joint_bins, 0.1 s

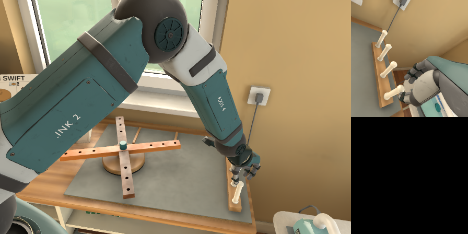R joints 33 46 102 -7 0, 580 -319 146, 3 -2 -100, 84 -54 3, 33, tips 15 23 124, 24 71 125, 7 71 125. Torso joints 697. Base. Camera -17 -309 706, 79 30 -54, 40 -91 7

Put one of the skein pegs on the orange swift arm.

128 129 125 133 128 88 128 128 128 128 128 128 128 128 128 128 128 128 128
